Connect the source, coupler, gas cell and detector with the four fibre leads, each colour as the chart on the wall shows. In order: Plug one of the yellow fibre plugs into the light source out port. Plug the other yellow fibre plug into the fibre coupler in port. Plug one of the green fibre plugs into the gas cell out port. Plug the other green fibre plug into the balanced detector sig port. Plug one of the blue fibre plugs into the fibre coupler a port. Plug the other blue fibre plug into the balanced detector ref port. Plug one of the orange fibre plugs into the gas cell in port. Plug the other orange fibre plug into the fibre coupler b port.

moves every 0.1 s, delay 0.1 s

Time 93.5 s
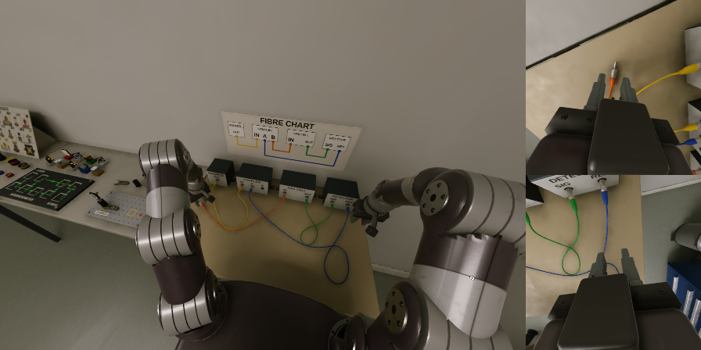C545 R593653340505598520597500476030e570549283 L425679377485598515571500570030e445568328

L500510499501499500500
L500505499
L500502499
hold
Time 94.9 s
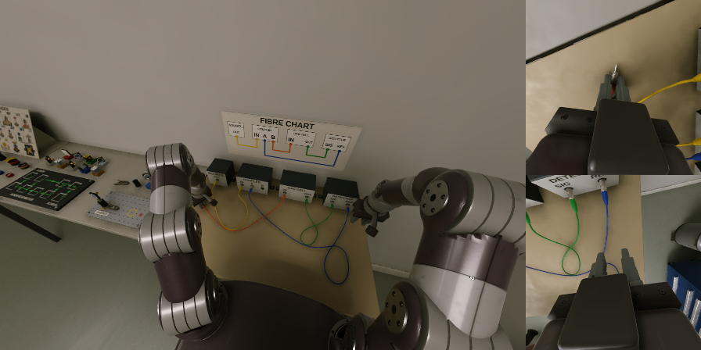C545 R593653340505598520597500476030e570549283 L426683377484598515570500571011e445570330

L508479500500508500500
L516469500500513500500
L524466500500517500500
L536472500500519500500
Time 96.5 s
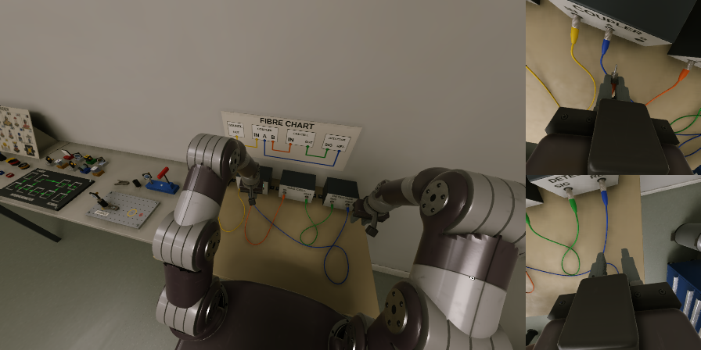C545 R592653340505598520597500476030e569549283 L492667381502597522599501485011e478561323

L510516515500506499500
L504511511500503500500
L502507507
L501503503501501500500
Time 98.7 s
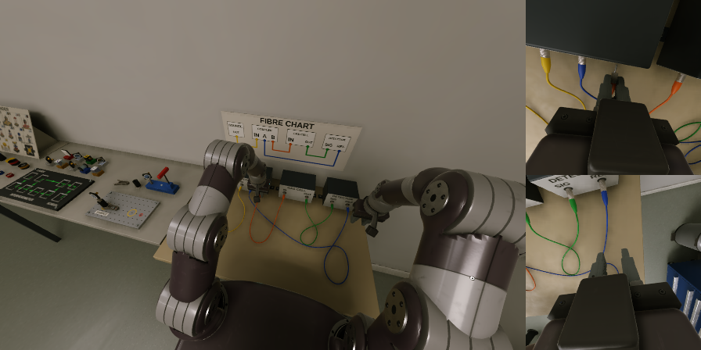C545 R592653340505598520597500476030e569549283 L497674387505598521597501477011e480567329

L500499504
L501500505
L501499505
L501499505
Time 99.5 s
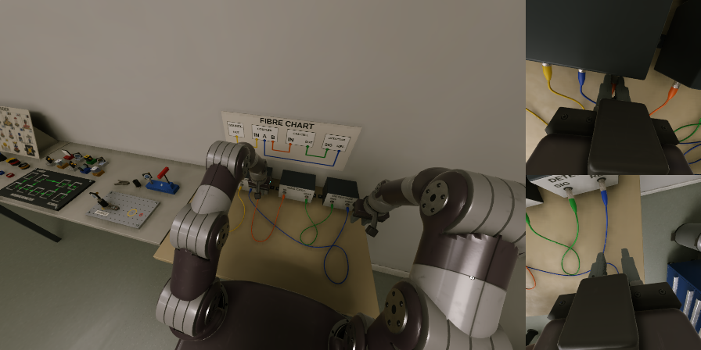C545 R592653341505598520597500476030e569549284 L498673391505598520597500476011e480569331

L503500514
L503500516
L503500518
L503500518
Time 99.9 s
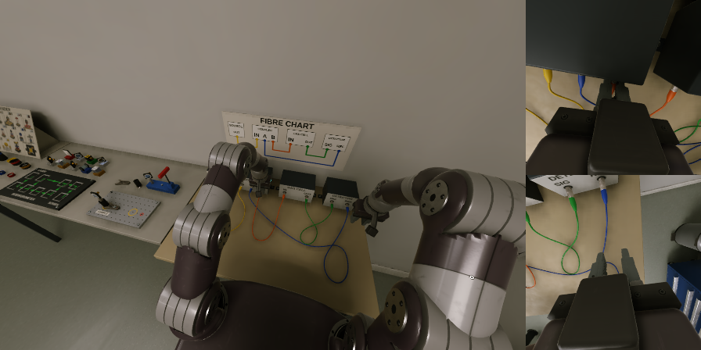C545 R593652341505598521597500476030e570549285 L499674395504598519597501477011e481572335

hold
L502499513504500499500
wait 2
L500499506503500499500
L499499500
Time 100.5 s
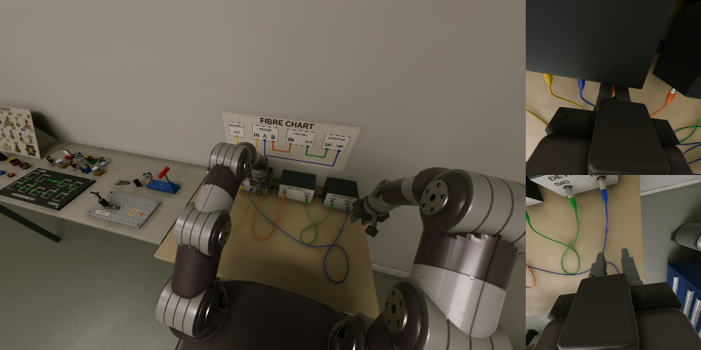C545 R593652341505598521597500476030e570549285 L499674394504598519597500477011e481571334

L499499498
L499499498501500500500
hold
hold
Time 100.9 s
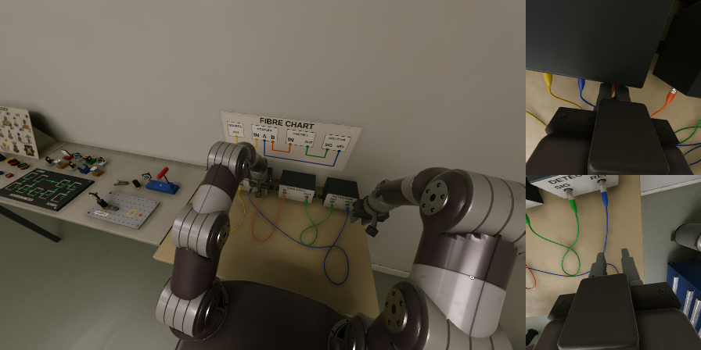C545 R592653340505598520597500476030e569549283 L498674392504598520597500476011e480570331

L499499499500500500519
hold
hold
hold
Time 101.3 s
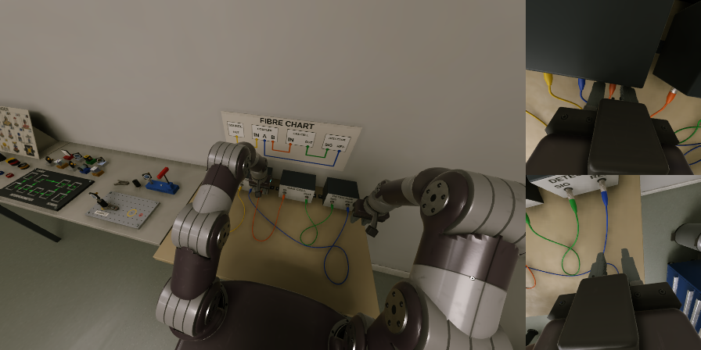C545 R592653340505598520597500476030e569549283 L498674392504598520597500476030e480570331

L500497498
L499489496
L498480492
L496473484
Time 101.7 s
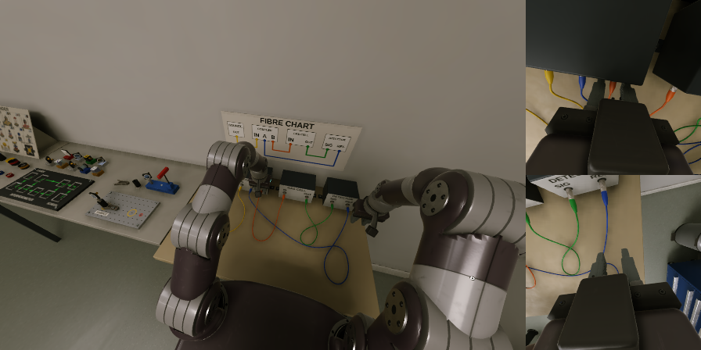C545 R592653340505598520597500476030e569549283 L498671391504598520597500476030e480567329

L493470474
L491473465
L490480459
L490485460
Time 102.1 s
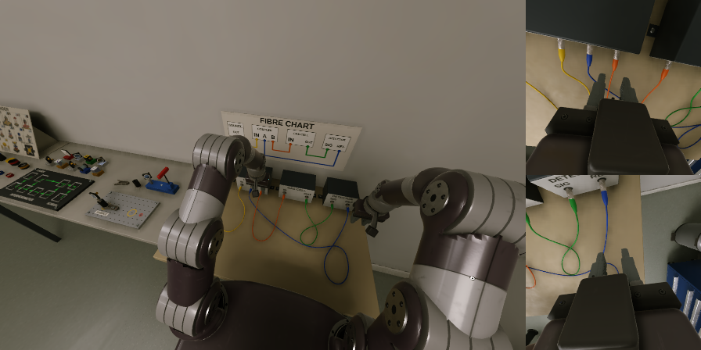C545 R592653340505598520597500476030e569549283 L495660380505598521597500477030e477555317

L491488464499500499500
L493490472
L494493479
L497496488
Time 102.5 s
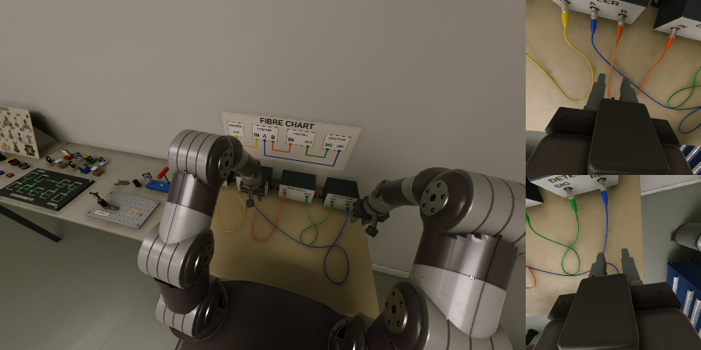C545 R592653340505598520597500476030e569549283 L492655367506598521597499476030e474548308

hold
hold
hold
L499499499
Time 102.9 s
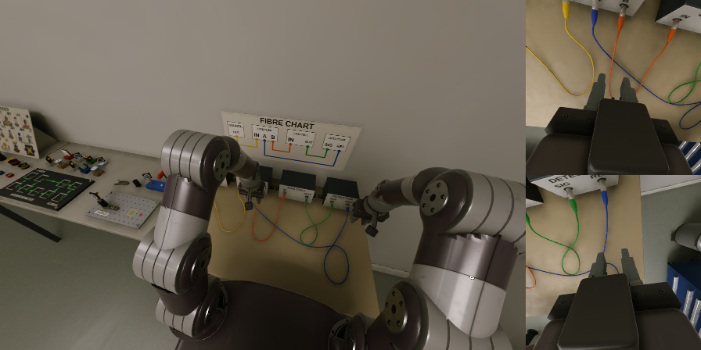C545 R592653340505598520597500476030e569549283 L492654365505598520597499477030e474548307

hold
hold
hold
hold
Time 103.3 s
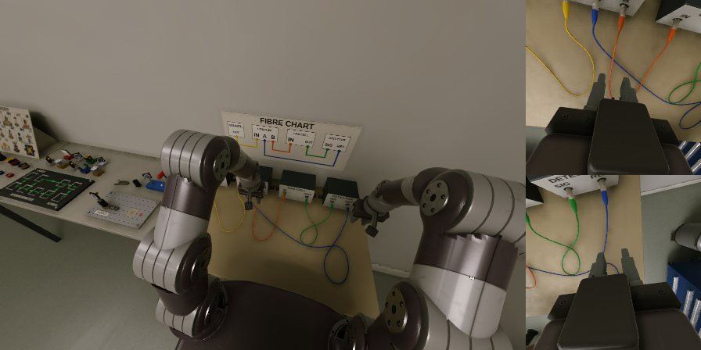C545 R592653340505598520597500476030e569549283 L492654365505598520597499477030e474548307

hold
hold
hold
hold
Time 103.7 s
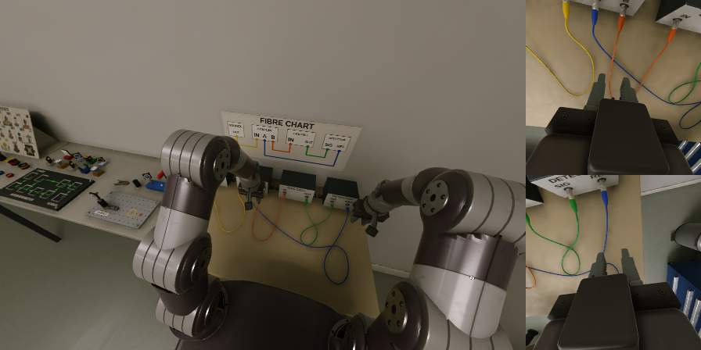C545 R592653340505598520597500476030e569549283 L492654365505598520597499477030e474548307

done
